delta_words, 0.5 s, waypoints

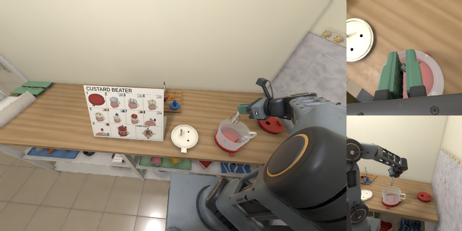R 315 387 370, -42 69 60, 82 -1 58, 8. Base. Camera 627, 0 76 65, 100 0 0

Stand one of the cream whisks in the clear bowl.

R right 42 down 44 near 53 tipnear 1 close 8 B500500500
